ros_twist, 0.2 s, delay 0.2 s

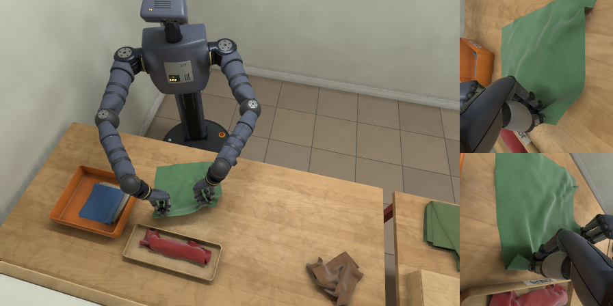R 717 -124 63, 53 0 -85, -58 73 -36, 0, tips 15 43 125, 20 54 127, 4 52 127, -13 47 122, -28 49 109. L 690 78 63, 52 0 -85, 59 72 36, 0, tips 15 -35 126, 23 -50 125, 3 -49 127, -12 -45 120, -28 -49 109. Base. Camera 1190 128 1219, -53 5 -85, 11 99 -1

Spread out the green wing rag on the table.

right_twist: {linear: {x: -0.060, y: 0.003, z: 0.069}, angular: {x: -0.12, y: 0.03, z: 0.18}}
right_gripper: {position: 0.000}
right_thumb: {thumb_x: 0.000, thumb_y: 0.000, thumb_z: 0.000}
right_index: {index_x: 0.000, index_y: 0.000, index_z: 0.000}
right_middle: {middle_x: 0.000, middle_y: 0.000, middle_z: 0.000}
right_ring: {ring_x: 0.000, ring_y: 0.000, ring_z: 0.000}
right_little: {little_x: 0.000, little_y: 0.000, little_z: 0.000}
left_twist: {linear: {x: -0.058, y: 0.000, z: 0.049}, angular: {x: 0.13, y: 0.06, z: -0.27}}
left_gripper: {position: 0.000}
left_thumb: {thumb_x: 0.000, thumb_y: 0.000, thumb_z: 0.000}
left_index: {index_x: 0.000, index_y: 0.000, index_z: 0.000}
left_middle: {middle_x: 0.000, middle_y: 0.000, middle_z: 0.000}
left_ring: {ring_x: 0.000, ring_y: 0.000, ring_z: 0.000}
left_little: {little_x: 0.000, little_y: 0.000, little_z: 0.000}
cmd_vel: {linear: {x: 0.000, y: 0.000}, angular: {z: 0.00}}
